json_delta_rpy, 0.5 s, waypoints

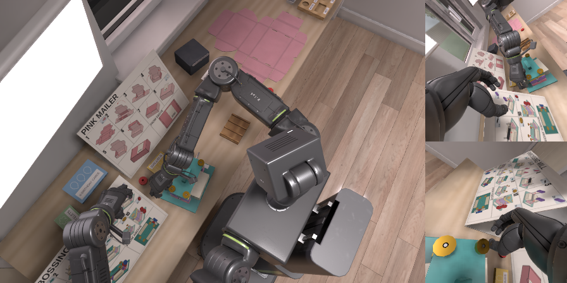R 385 104 113, 0 0 -100, 36 93 0, 16, tips 12 29 102, 20 57 105, 5 58 105, -8 35 49, -19 34 45. L 401 223 323, 0 -1 -100, -38 92 -1, 40, tips 12 -13 104, 20 -66 105, 6 -66 105, -8 -34 55, -18 -33 50. Base. Camera 123 236 1178, 19 -34 -92, -85 -53 2

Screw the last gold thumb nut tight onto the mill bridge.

{"right": {"position": {"x": 0.4, "y": 1.1, "z": -0.6}, "grip": 0.49, "thumb": {"thumb_x": 0.2, "thumb_y": -23.9, "thumb_z": 2.3}, "index": {"index_x": 0.0, "index_y": 0.1, "index_z": 0.0}, "middle": {"middle_x": 0.0, "middle_y": 0.1, "middle_z": 0.0}, "ring": {"ring_x": -0.1, "ring_y": 0.0, "ring_z": 0.0}, "little": {"little_x": 0.2, "little_y": 0.0, "little_z": 0.1}}, "left": {"position": {"x": -0.2, "y": -1.4, "z": 0.5}, "rotation": {"roll": 0.1, "pitch": 0.0, "yaw": 0.0}, "grip": 0.49, "thumb": {"thumb_x": 0.5, "thumb_y": 0.7, "thumb_z": 0.0}, "index": {"index_x": 0.0, "index_y": -0.1, "index_z": 0.0}, "middle": {"middle_x": 0.0, "middle_y": -0.2, "middle_z": 0.0}, "ring": {"ring_x": -0.1, "ring_y": -0.1, "ring_z": -0.2}, "little": {"little_x": 0.2, "little_y": 0.0, "little_z": 0.1}}, "base": {"forward": -0.1, "left": 0.0, "turn_left": 0.0}}
